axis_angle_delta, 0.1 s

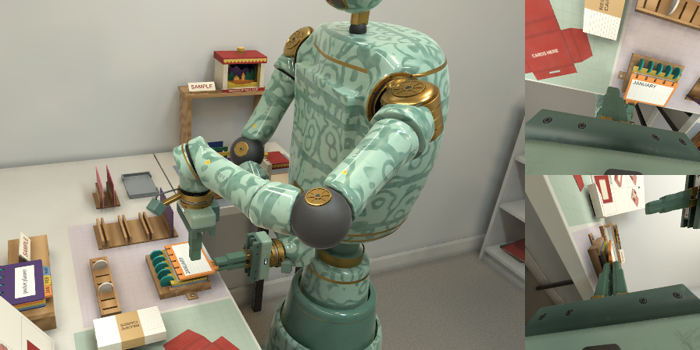R 359 68 840, 100 7 0, 0 1 100, 4. L 436 149 938, 0 0 -100, 8 -100 0, 0. Base. Camera 628 980 1546, -33 -83 -44, -94 33 8

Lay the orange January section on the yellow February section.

right position: 0.3 -0.1 -0.1; rotation: 0.23 0.97 0.00 0.5; gripper: 0.0
left position: 0.0 0.0 0.0; gripper: 0.0
base: 0.0 0.0 0.0
